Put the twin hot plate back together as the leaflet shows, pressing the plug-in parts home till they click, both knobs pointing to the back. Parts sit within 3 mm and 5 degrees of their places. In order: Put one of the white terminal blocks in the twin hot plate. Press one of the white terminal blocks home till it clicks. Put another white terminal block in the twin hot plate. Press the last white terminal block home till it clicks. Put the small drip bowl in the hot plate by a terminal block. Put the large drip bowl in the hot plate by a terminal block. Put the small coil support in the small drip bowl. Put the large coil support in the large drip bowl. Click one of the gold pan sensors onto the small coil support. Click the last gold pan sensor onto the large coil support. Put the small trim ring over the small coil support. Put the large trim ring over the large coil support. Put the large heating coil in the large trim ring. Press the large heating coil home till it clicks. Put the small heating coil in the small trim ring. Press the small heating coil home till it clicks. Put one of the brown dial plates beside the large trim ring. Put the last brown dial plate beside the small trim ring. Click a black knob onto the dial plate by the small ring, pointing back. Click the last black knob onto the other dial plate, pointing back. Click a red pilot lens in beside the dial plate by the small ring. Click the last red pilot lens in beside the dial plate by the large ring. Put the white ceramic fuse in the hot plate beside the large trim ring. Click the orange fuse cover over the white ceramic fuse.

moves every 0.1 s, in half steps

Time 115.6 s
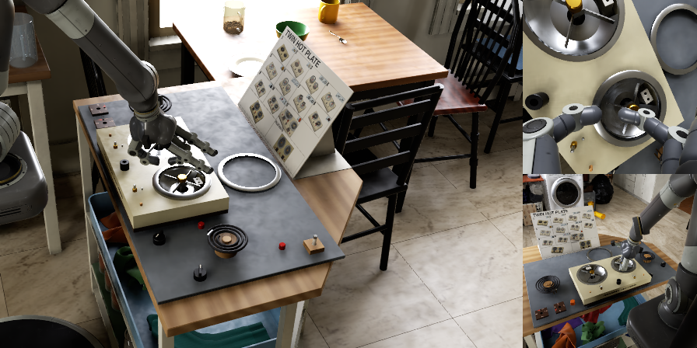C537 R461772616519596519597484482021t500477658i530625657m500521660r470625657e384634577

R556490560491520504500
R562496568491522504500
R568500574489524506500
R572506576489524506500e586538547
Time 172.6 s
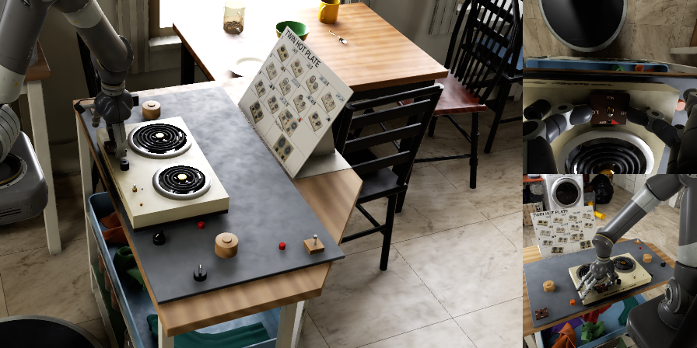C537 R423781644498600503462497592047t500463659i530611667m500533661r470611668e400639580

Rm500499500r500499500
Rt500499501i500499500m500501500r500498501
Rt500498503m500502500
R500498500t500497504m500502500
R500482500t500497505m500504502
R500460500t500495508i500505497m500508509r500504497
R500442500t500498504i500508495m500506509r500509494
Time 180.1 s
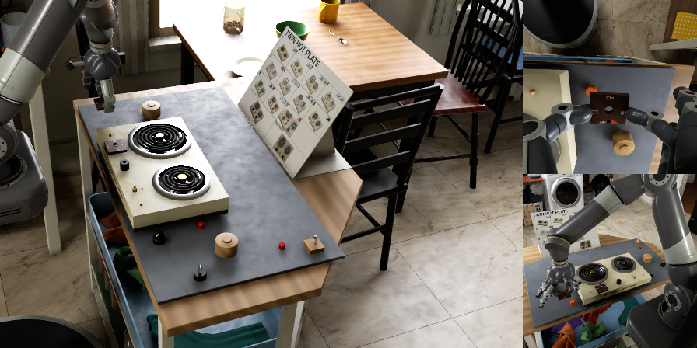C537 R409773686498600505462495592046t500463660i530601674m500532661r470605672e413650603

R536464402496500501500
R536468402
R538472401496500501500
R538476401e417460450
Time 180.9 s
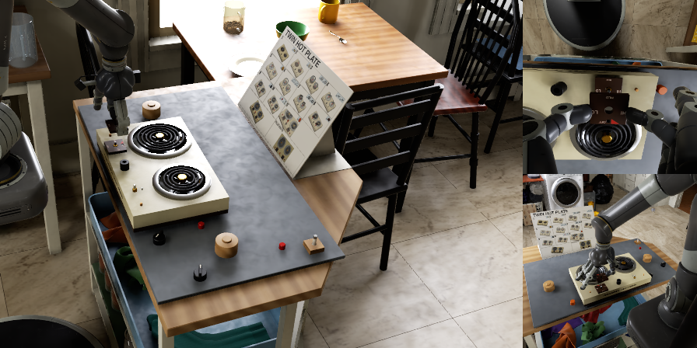C537 R426764642499600503462497592046t500463660i530601674m500532661r470605672e381633579

R540502397
R538504398
R537506397497500500500
R538508398496500498500
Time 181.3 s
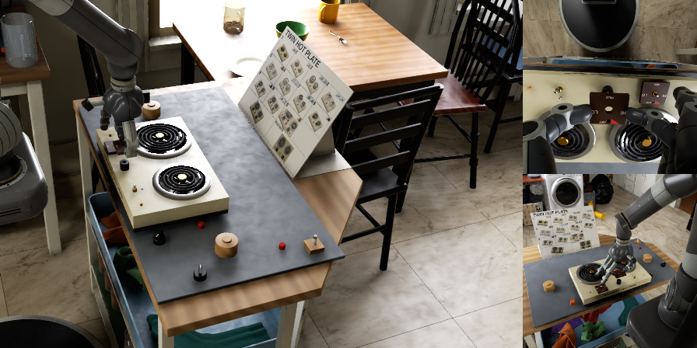C537 R434765619499600502461498592046t500463660i530601674m500532661r470605672e370632581

R537514404
R534520409
R529526425
R520528444
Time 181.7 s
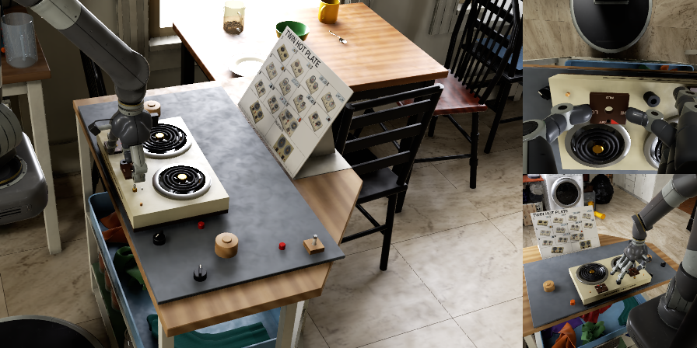C537 R441770601499600501461498592046t500463660i530601674m500532661r470605672e373632578

R513528468
R506524488
R500516497497500500500
hold
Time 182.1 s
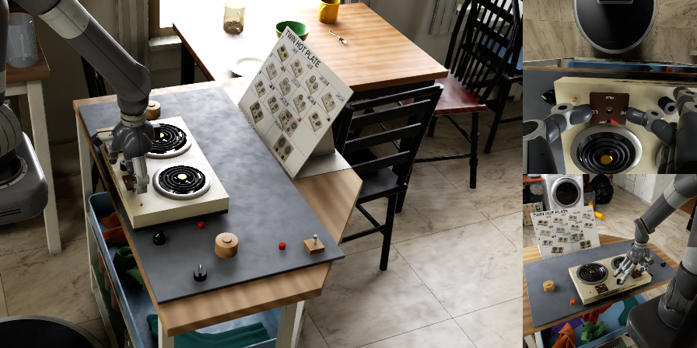C537 R442774598499600500461499592046t500463660i530601674m500532661r470605672e380633574

R500500500
hold
Rt500505497i500498500m500493498
R500502500m500494499
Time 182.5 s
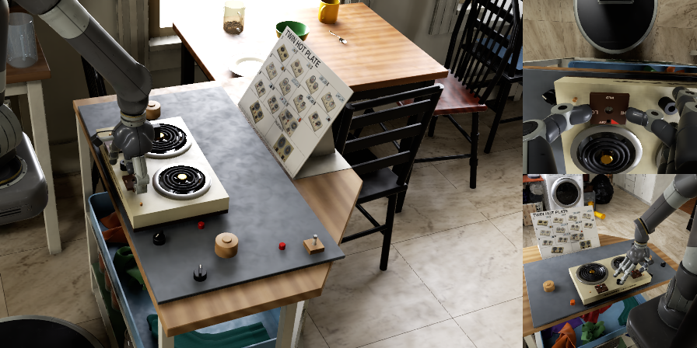C537 R442774598499600500461500592046t500463659i530599674m500533661r470605672e380633574

R500506500t500504498i500498500m500495498r500503498
R501510502t500503499m500495498r500505497
R501512502499500498500t500502499i500503499r500506496
R498514501i500506497m500495498r500507495
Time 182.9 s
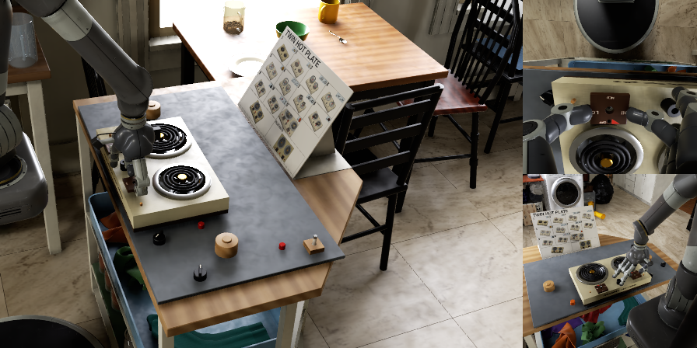C537 R442777598499600499461500592046t500463659i530600674m500533661r470610669e382633573

R497516500i500507496m500496498r500505496
R500516500i500506496r500504497
R500516500t500502500i500506497r500501499
R500512500i500505497
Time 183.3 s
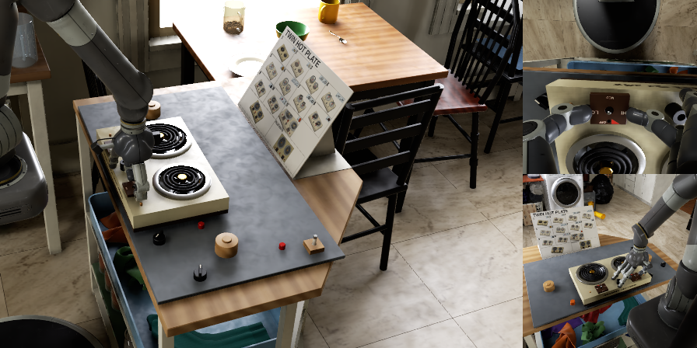C537 R442780598499600499462500592046t500463659i530608669m500533661r470613666e386634572

R500506500
Ri500502499m500497499
Rt500502499i500502499r500499500
hold
Ri500501499
Rt500501499
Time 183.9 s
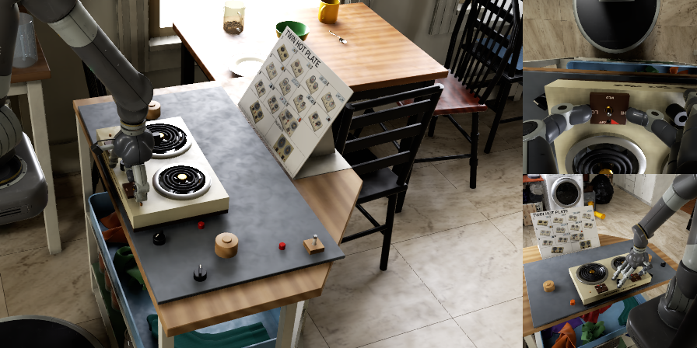C537 R442781598499600499462500592047t500463659i530612667m500532661r470612667e387634571

Rt500501500m500499500
Rt500499501i500500501m500501500
Rt500498504m500502500
Rm500504501
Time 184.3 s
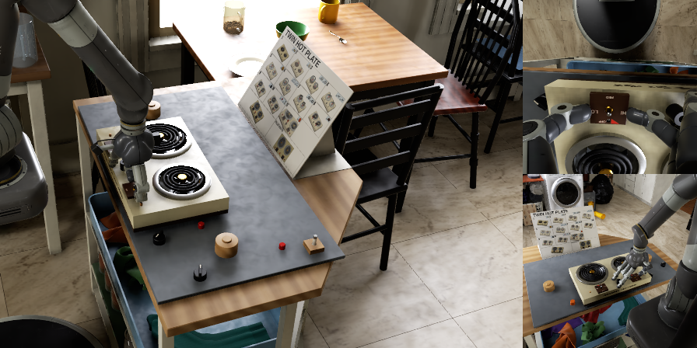C537 R442781598500600499462500592049t500461661i530613667m500534661r470612667e387634571

Rt500500501i500500499m500503501
R500498500t500501499i500502498
R503482498500502500500i500500499
R505464494500506500500t500503497i500514488m500496499r500513490
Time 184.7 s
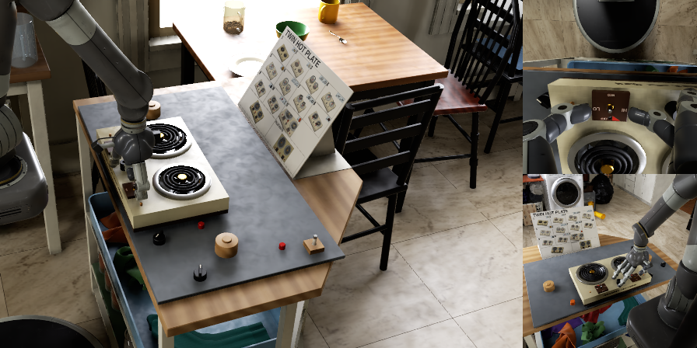C537 R443778598500600499463500593051t500462661i530609670m500536662r470612666e385634572

R516448478500518500500t500505496m500495498
R530442460501534502500t500504497
R545458443503548500500i500509492m500497499
R554480432503560500500m500498500
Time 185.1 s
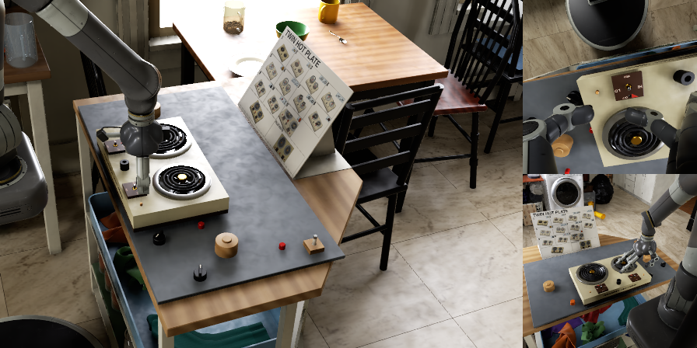C537 R450768588500600501491499600041t500466658i530619662m500531660r470624657e377633574

R557496426501564502500t500501500
R559500425500562500500t500502500i500503497
R557504426500562500500e542510456
R556506428500562497500
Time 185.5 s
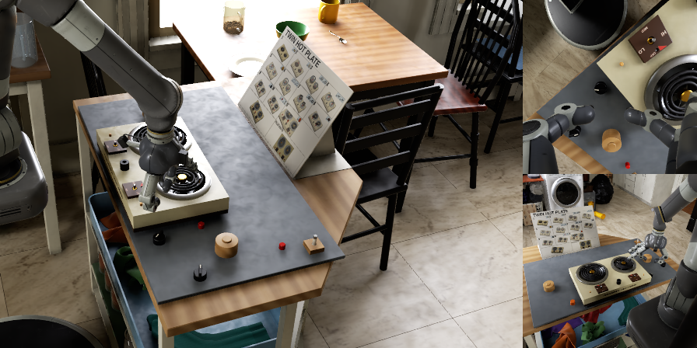C537 R463768572500600503539498592039t500468658i530618663m500530660r470624657e387635566

R557516426500562497500i500506495
R557526426499562498500
R558534428499562498500i500505496
R557540429500562497500i500503497
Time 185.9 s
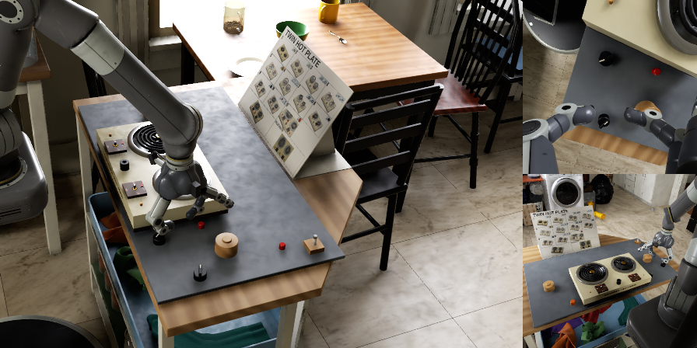C537 R476774556502600503577497563039t500468658i530623658m500530660r470624657e398639557

R552542433499558496500
R548542438499554496500
R540540450498544497500
R531538461499534498500
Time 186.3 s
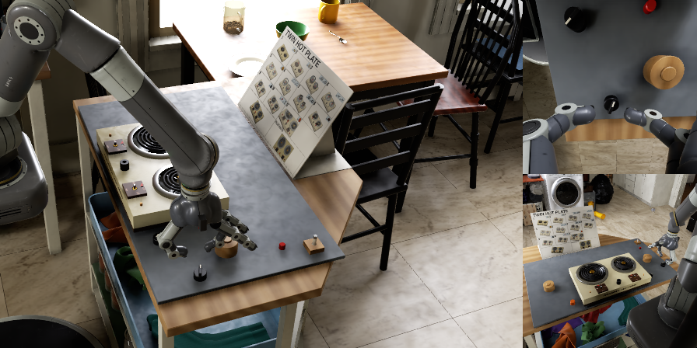C537 R485783543503600501595496530039t500468658i530625657m500530660r470624657e410646550

R522530476499522498500
R512522486498512497500
R505512494
hold
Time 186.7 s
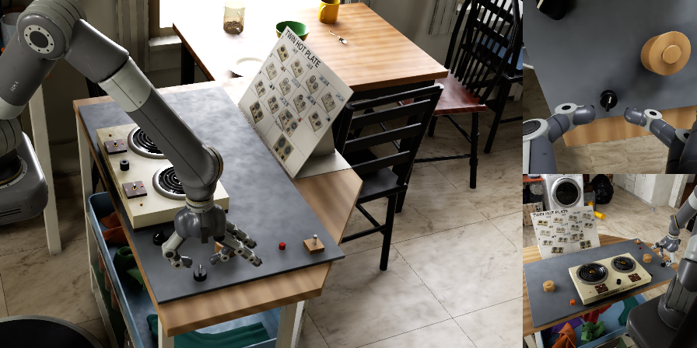C537 R488788540504600501598496522039t500468658i530625657m500530660r470624657e415649549

hold
R498500501500500500500
R498502501
R500510500
R500522500502500499500
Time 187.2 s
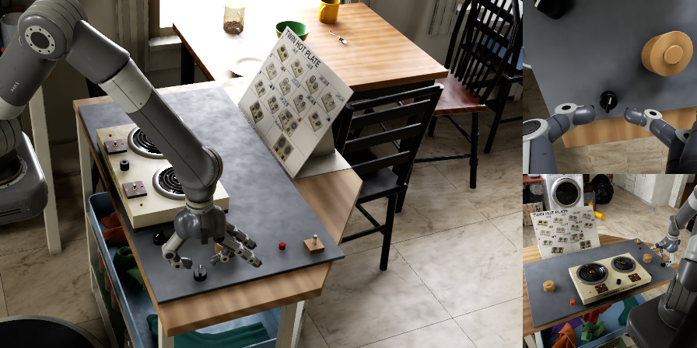C537 R488789540505600501598495522039t500468658i530625657m500530660r470624657e415650549

R500530500
R500530500
R500522503
R498514501
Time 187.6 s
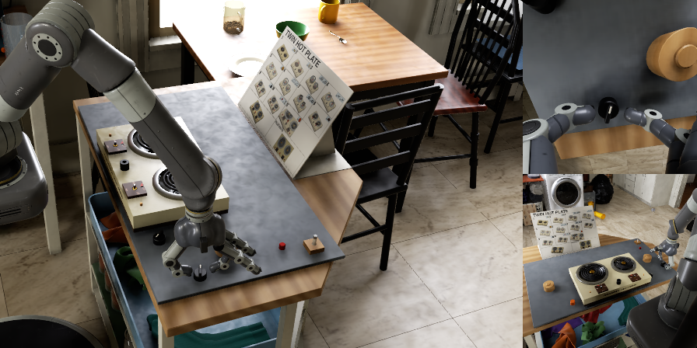C537 R488795541505600501598495522039t500468658i530625657m500530660r470624657e419652547

R499506498
hold
R500500500t500503500m500497500
Rt500505500m500495500
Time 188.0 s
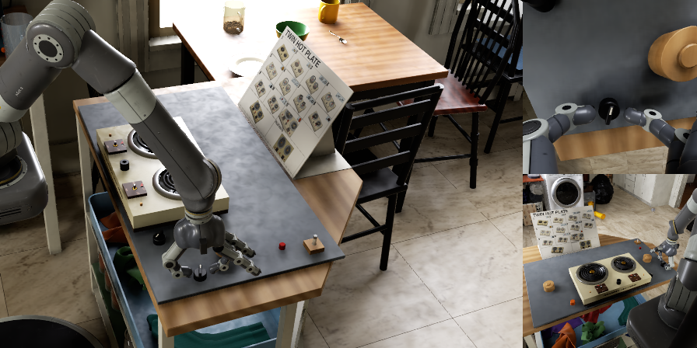C537 R488795540505600501598495522036t500469658i530625657m500528660r470624657e419653547

Rm500495500
Rt500504500m500495500
Rt500503500m500495500
Rt500503500m500495500
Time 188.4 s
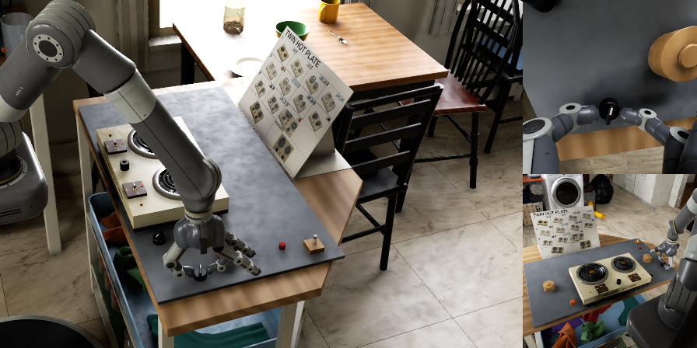C537 R488795540505600501598495522025t500474658i530625657m500522660r470624657e419652547

Rt500503500m500499500
Rt500500499i500499501m500498499r500499501
Rt500501498i500493506m500495497r500494505
Rr500493506
R500500500t500503499i500492506r500492506
R500496500i500492506m500496499r500492506
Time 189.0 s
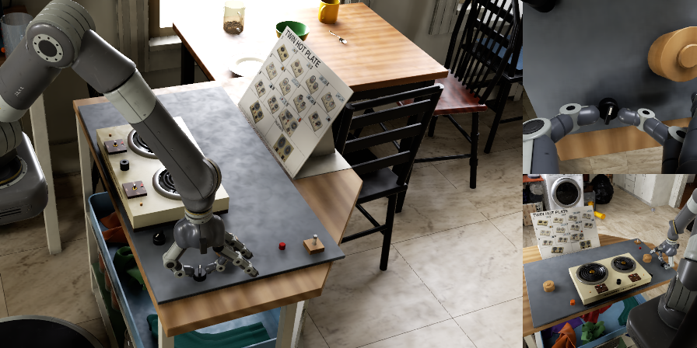C537 R488795540505600501598495522023t500474657i530618663m500520659r470618662e419652547

R500488500i500492506m500497500r500492506
R500476500i500492505m500496499r500492505
R500466500t500503499i500492505m500495499r500492505
R500470500i500492505r500492505
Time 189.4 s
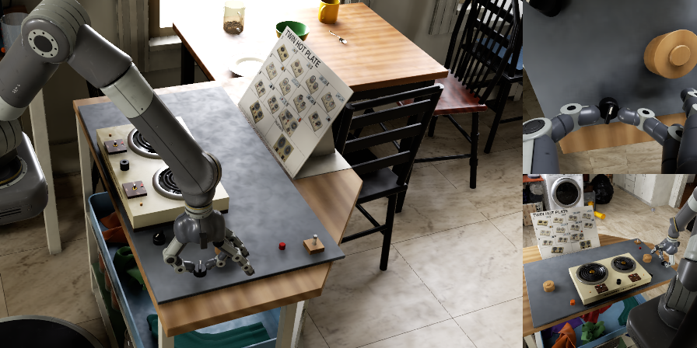C537 R488791540505600501597495522023t500474658i530608669m500520660r470608669e416650548

R500480500i500493504r500493504
hold
hold
hold
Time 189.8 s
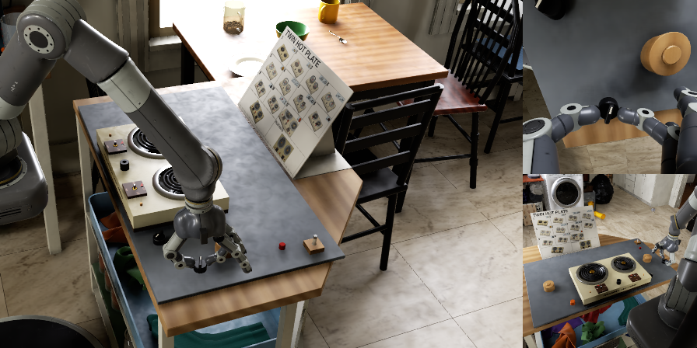C537 R488788540505600501598495522023t500474658i530601673m500520660r470601673e415649549

R493480508500504500500t500505498i500501500m500493497r500501500
R488460517500510500500t500508497i500503498m500488494r500503499e470478513
R474446532500518500500i500504498r500504498
R462442546500528500500t500509496m500486493
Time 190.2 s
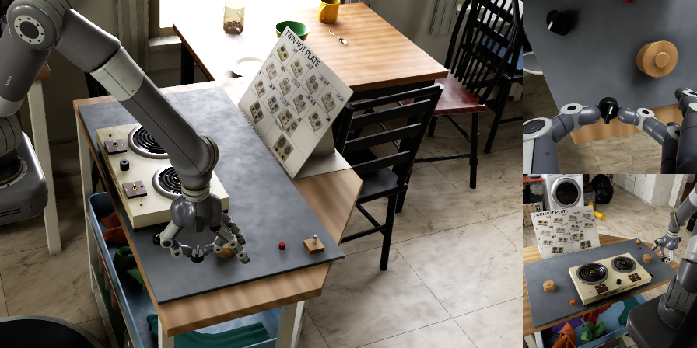C537 R485781544505600501599494514023t500475658i530603672m500520660r470604672e409645552

R451450565500538500500i500502499m500485493
R440464576500546500500t500510495m500484492
R435472582500550500500
R435476582500552500500t500511495i500499500m500483491r500499500
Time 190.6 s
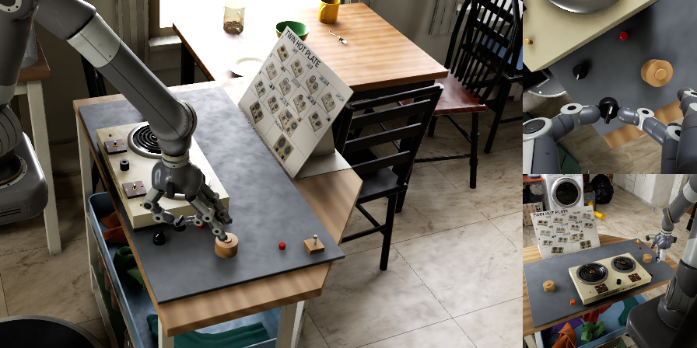C537 R472772560507600498598493480022t500475658i530605671m500520660r470605671e394637565

R433480584501552502500
R433484584501550502500t500512494i500498501m500482490r500498501
R433486584501550502500
R434488585500552500500t500513493i500497502m500480489r500497502
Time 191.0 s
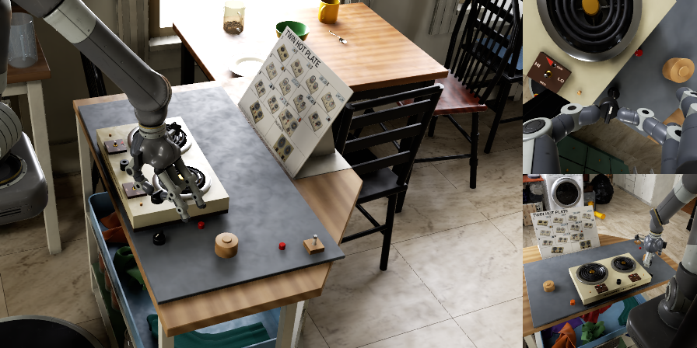C537 R457768578506600496583493444022t500475658i530603672m500520660r470603672e380633574

R438494580500550500500
R444500572501544502500t500514493i500497502m500479488r500497502
R457514555501534502500
R470526540501524502500i500497501m500477487r500497501
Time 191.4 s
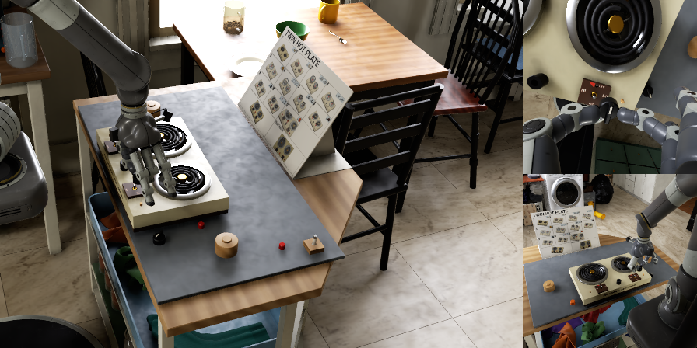C537 R445768594505600493559492420022t500475658i530600674m500520660r470600674e372632577

R484530525501514502500t500515492i500497501r500497501
R491524512503506500500i500497501m500476486r500497501
R495514504
R498504501500500500500t500516491i500498501r500498501
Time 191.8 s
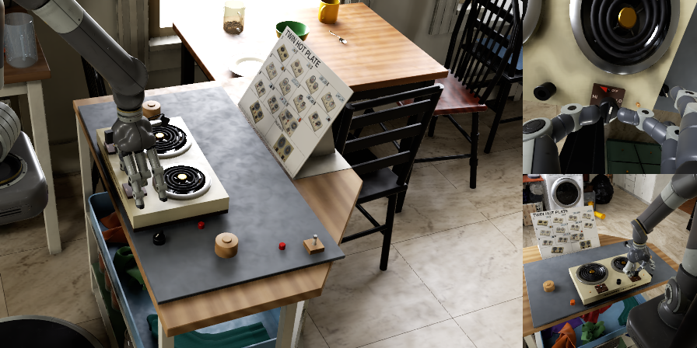C537 R442773597504600494554493416022t500475658i530597675m500520660r470597675e376633577

hold
hold
R500502500500502500500
R500506500
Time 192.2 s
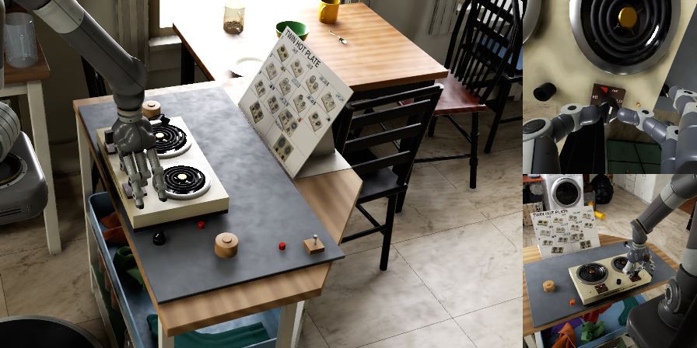C537 R442773597504600493553492416022t500475658i530596676m500520660r470596676e377633577

R500510500
R500512500
R500514500
R502518499
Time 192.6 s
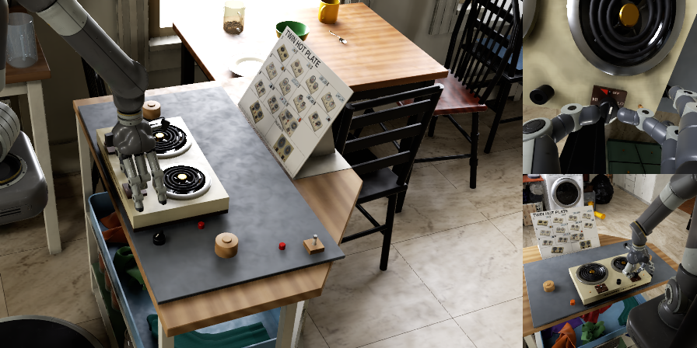C537 R442776598504600493553492415022t500475658i530596676m500520660r470596676e380633577

R500516497
R499514498
R499520498
R500522497
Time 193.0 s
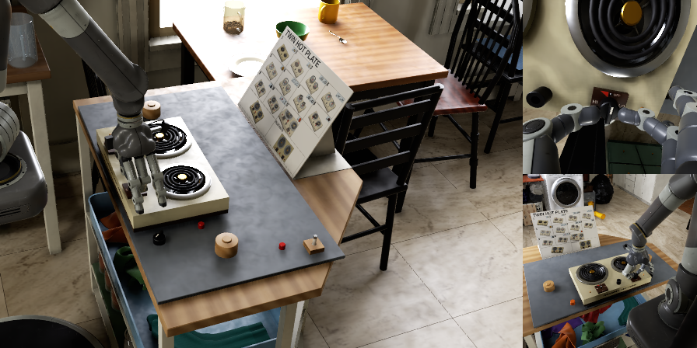C537 R442777598504600494553492415023t500475657i530596676m500521660r470596676e381633577

R500522497
R500520497
R500512497
R500504497
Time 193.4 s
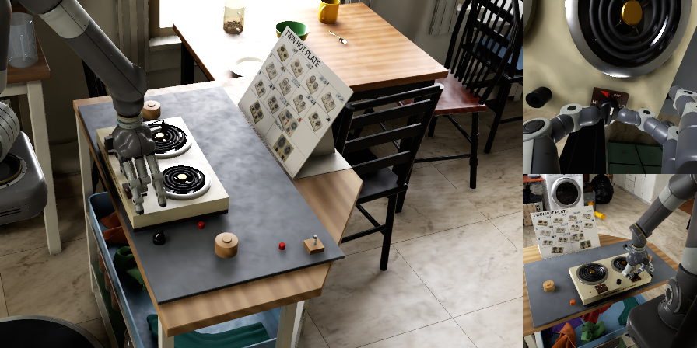C537 R442778598504600494553492415023t500475657i530596676m500521659r470596676e381633577

R500498497
R500494497
R500494497
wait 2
Rt500508496m500487493
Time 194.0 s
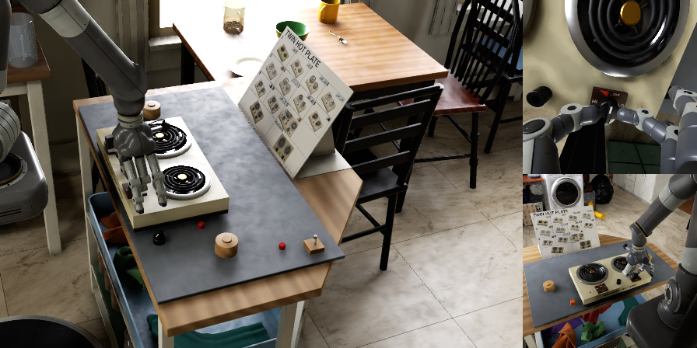C537 R442777598504600493553493416022t500475658i530596676m500520661r470596676e380633577

Rt500500499m500499500
Rt500498500m500502500
R500496500t500497500m500503500
Rt500496500m500505500
Ri500511494m500506500r500511494
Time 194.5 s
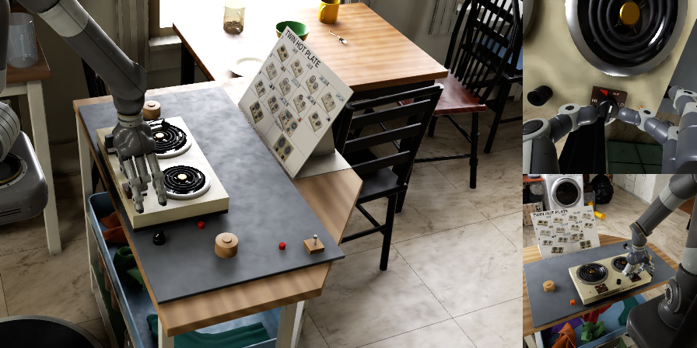C537 R442776597504600493553492415029t500472658i530596676m500523661r470596676e380633577

Rt500498500i500519489m500504499r500519489
Ri500520488r500520488
Rt500501500i500517488r500517488
Rt500501500i500511492r500511492
